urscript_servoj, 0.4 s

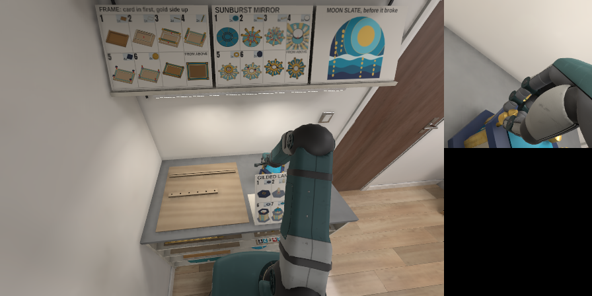R joints 10 41 109 -12 -4, 647 -92 982, 9 -6 -99, 99 -12 9, 0, tips 15 41 123, 25 59 125, 6 51 124. Torso joints 748. Base. Camera 23 173 1706, 74 1 -68, 1 -100 0
servoj([0.1764, 0.7081, 1.8991, -0.2082, -0.0754])
rq_move(255)
set_thumb([0.015, 0.041, 0.123])
set_index([0.025, 0.059, 0.125])
set_middle([0.006, 0.051, 0.124])
set_torso([0.748])
set_base([0.000, 0.000, 0.0000])

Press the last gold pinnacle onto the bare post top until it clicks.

servoj([0.1851, 0.7190, 1.9124, -0.2468, -0.0498])
set_thumb([0.017, 0.052, 0.119])
set_index([0.022, 0.046, 0.121])
set_middle([0.005, 0.050, 0.123])
set_base([0.000, 0.000, 0.0004])
